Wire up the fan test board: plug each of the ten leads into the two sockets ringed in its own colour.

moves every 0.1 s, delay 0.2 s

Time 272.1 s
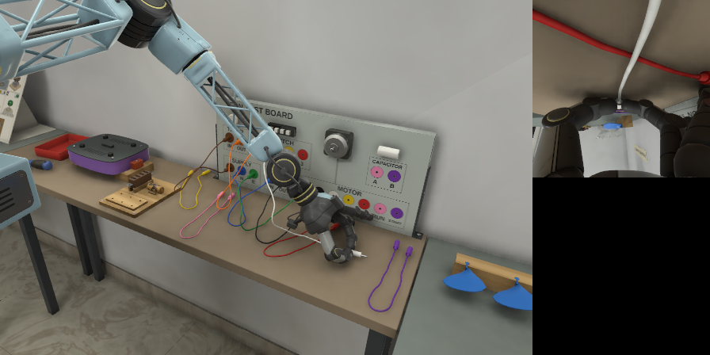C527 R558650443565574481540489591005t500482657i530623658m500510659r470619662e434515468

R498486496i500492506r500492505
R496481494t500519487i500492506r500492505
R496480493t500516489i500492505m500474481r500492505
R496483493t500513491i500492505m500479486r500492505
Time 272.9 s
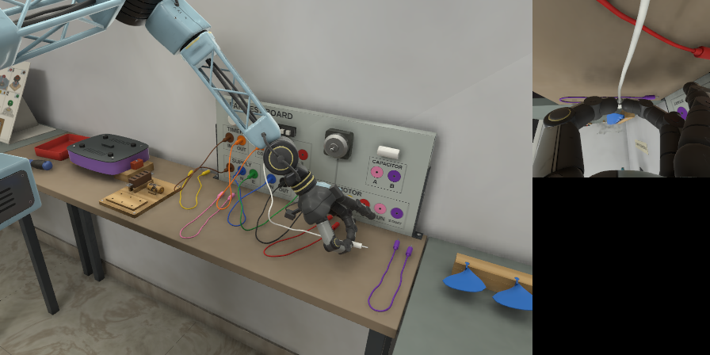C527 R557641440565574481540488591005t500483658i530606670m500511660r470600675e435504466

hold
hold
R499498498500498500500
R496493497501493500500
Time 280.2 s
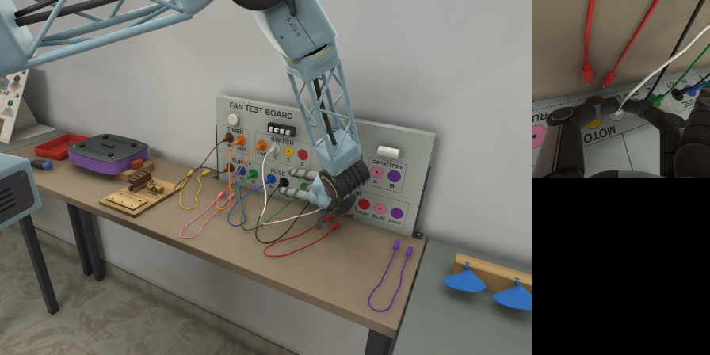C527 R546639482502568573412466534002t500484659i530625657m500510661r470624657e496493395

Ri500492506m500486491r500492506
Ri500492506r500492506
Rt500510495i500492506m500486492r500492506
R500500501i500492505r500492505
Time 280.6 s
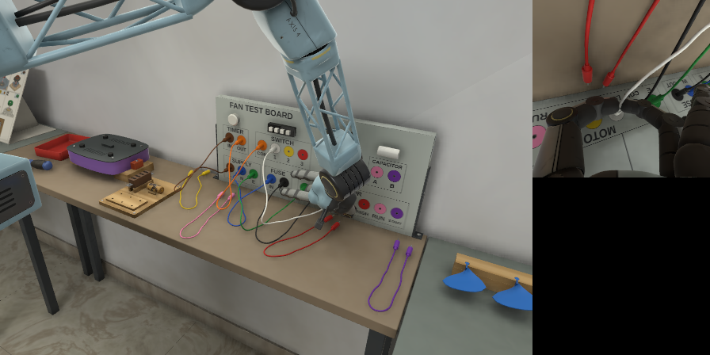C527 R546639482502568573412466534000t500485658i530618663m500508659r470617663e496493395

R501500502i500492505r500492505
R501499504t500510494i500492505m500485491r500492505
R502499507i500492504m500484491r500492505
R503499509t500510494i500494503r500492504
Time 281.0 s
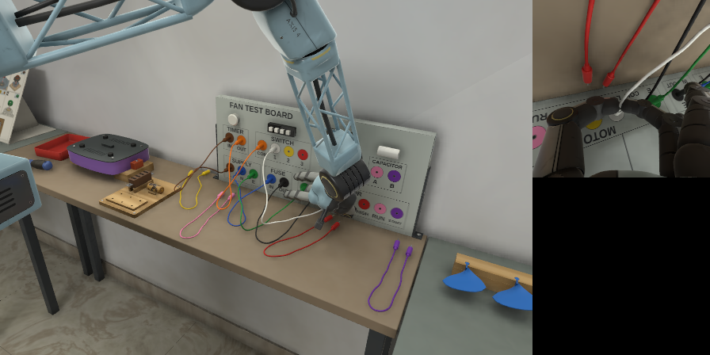C527 R546640482502568573412466534000t500486658i530607670m500508659r470607670e496494395

R503499510i500495502r500495502
R503499509i500495502r500497501
R503499508i500495502r500497501
R504499510
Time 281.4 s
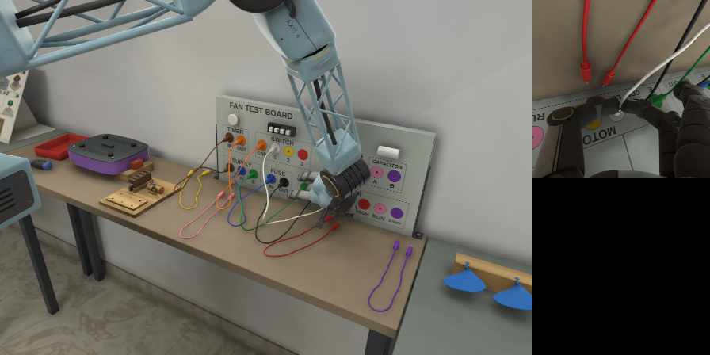C527 R547640484502568573412466534000t500486657i530599674m500508659r470598675e495494397

R503499511
R503499511
hold
hold
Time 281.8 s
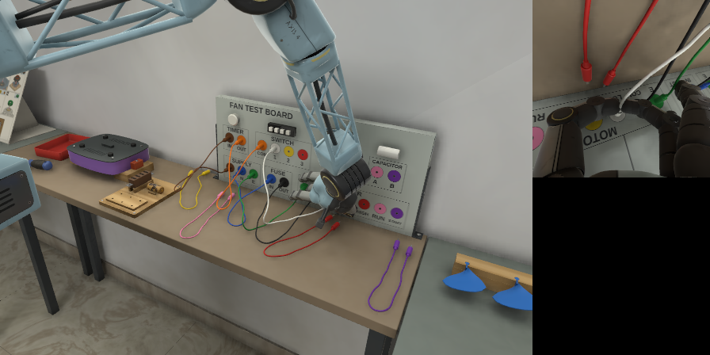C527 R547640484502568573412466534000t500487656i530595676m500508658r470595676e495495397

R502498509t500509497m500484492
R501498507t500506498i500505498m500489494r500505498
R501498506t500497501i500518490m500501499r500516491
R500498504t500490502i500519489m500511501r500522487
R500497503t500489503i500519487m500513502r500520487
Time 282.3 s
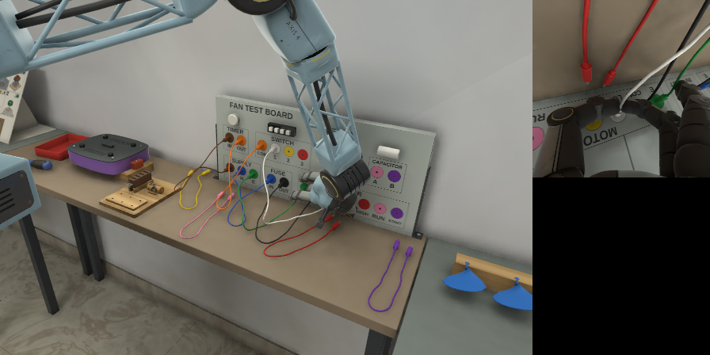C527 R547640484503568573412466535000t500487656i530596675m500508658r470596676e496495397

R499498500t500490503i500514489m500512503r500515488
R498498496t500493502i500510492m500505501
R498496493t500497500r500505496
R499492489t500500499
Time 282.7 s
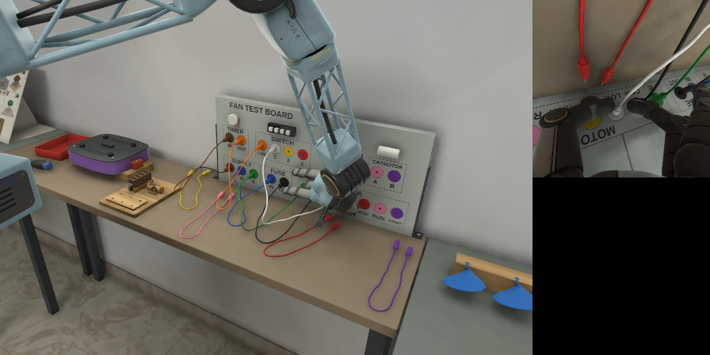C527 R547639485502568573412466534020t500477658i530619661m500520660r470620661e495494397

R498488485498499499500t500502500e499485489
R497486481495498496500t500502500e494477494
R499484480491498494500e488470502
R498485480488498492500e482466510
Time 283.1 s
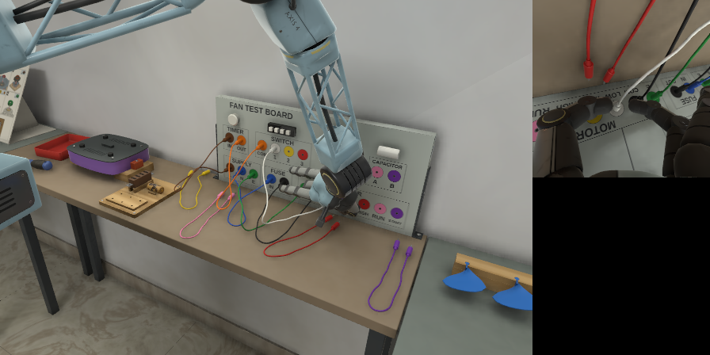C527 R546637480502569573412467534023t500475658i530625657m500522660r470625656e495491394

R499485478485498490500e478464513
R499484476484498489500
R497482475484498489500
R490480474484497489500
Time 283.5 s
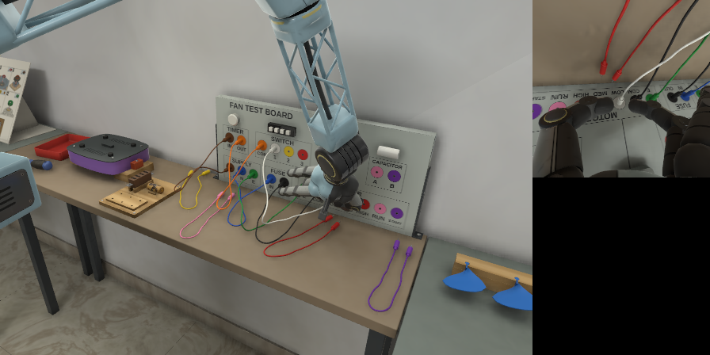C527 R546631471509578562408482535022t500476658i530625657m500522660r470625657e489478396

R482477472485494491500
R470475473488491495500
R460476475492488499500
R453478479496486503500
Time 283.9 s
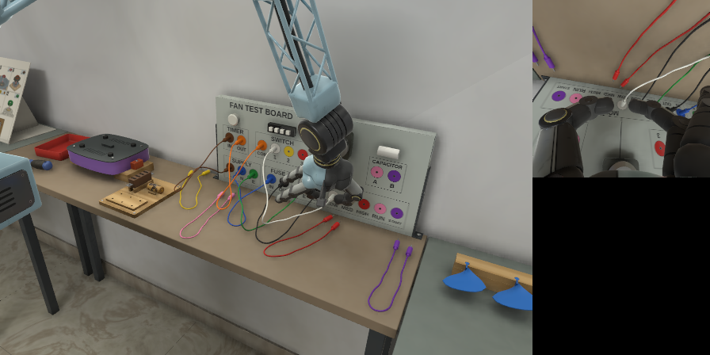C527 R543623460518587545405504531022t500476658i530625657m500522660r470625657e479463399

R450479483497484505500e476472497
R449483490497483505500
R449487496496481504500
R451491503496481504500
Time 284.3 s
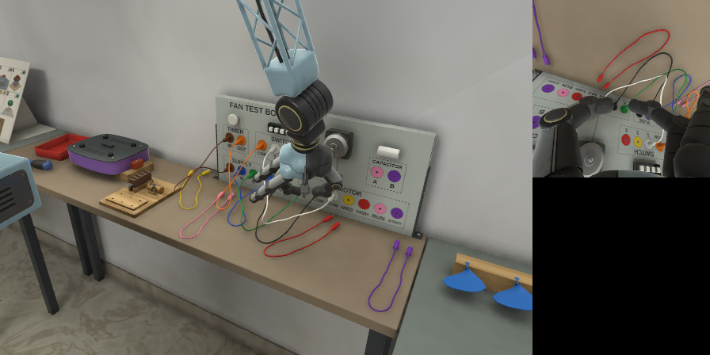C527 R526613451510590541401505513022t500476658i530625657m500522660r470625657e468449398

R452495508495481504500
R454498512495481503500
R455501516495480502500
R457503518495480501500
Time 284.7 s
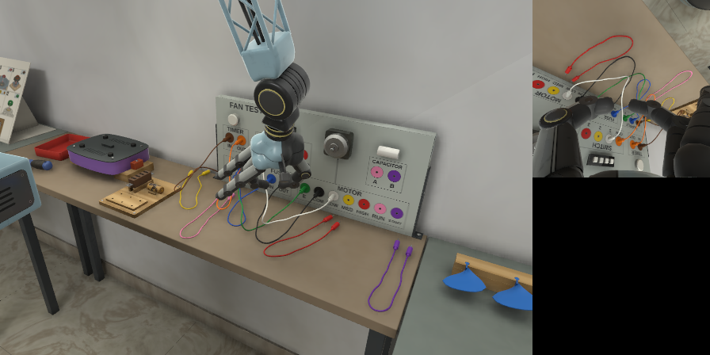C527 R506609451496593537401501487022t500476658i530625657m500522660r470625657e459443402

R458504521495481501500e481500525
R459504522495481500500e481501525
R460505522495481499500e479501526
R460505521495481499500
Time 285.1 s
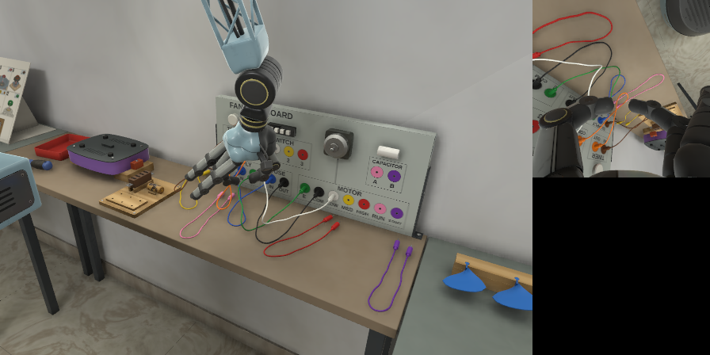C527 R488610457485595528408498460022t500476658i530625657m500522660r470625657e451442411

R460505521495481499500
R460504521496481499500
R459505522496482498500
R460507522496482498500
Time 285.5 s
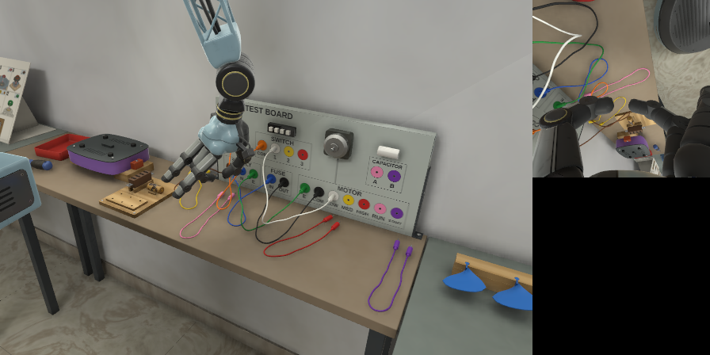C527 R469612467480597516424495435022t500476658i530625657m500522660r470625657e439442424

R461511524496481498500e474509527
R465519527496482497500e477516531
R470527530496484497500e478524536
R477536532497487498500e475534544
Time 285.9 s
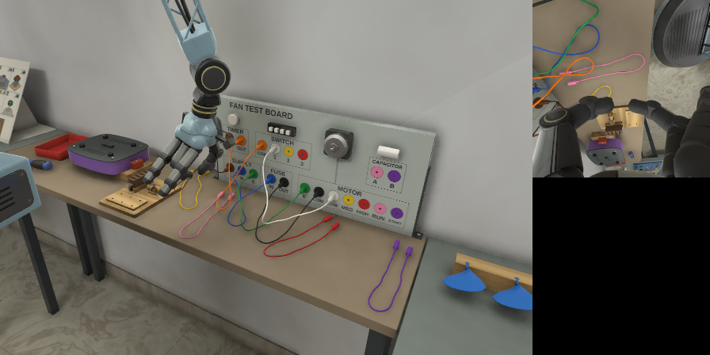C527 R455615475480598507441493419022t500476658i530625657m500522660r470625657e430444433

R486541531498490498500e472541547
R492537525499493499500e474538540
R495528519499495499500e480530528
R498515510e489516514
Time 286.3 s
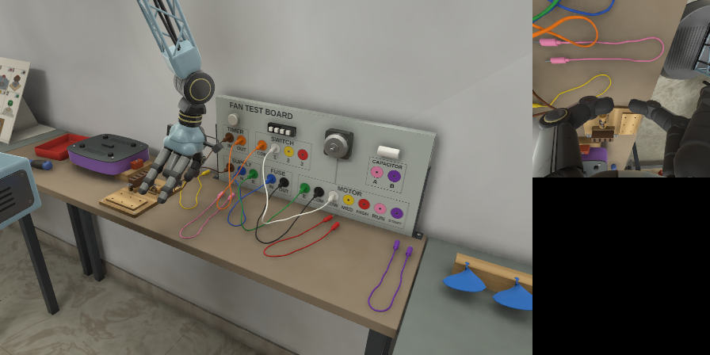C527 R445631488483599497459491409022t500476658i530625657m500522660r470625657e417461454

Re496505505
hold
hold
hold
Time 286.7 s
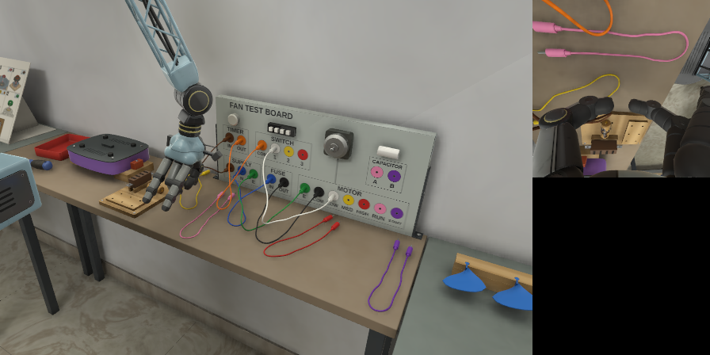C527 R444636492483599496462490408022t500476658i530625657m500522660r470625657e414466457

hold
hold
R501499500
hold
